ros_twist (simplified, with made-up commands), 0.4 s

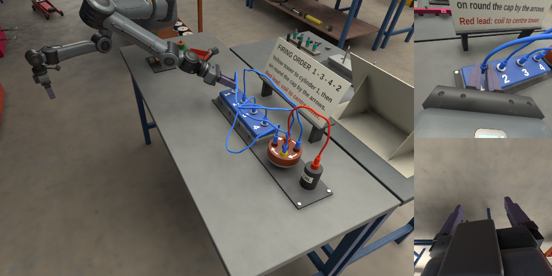R 576 -189 673, 0 0 -100, 0 -100 0, 94. L -60 628 917, -71 51 -48, 59 81 0, 14. Base. Camera 608 1390 1553, -42 -59 -69, -82 58 0

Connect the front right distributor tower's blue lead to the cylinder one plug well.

right_twist: {linear: {x: 0.000, y: 0.000, z: 0.000}, angular: {x: 0.00, y: 0.00, z: 0.00}}
right_gripper: {position: 0.094}
left_twist: {linear: {x: -0.022, y: -0.016, z: -0.034}, angular: {x: 0.00, y: 0.00, z: 0.00}}
left_gripper: {position: 0.000}
cmd_vel: {linear: {x: 0.000, y: 0.000}, angular: {z: 0.000}}
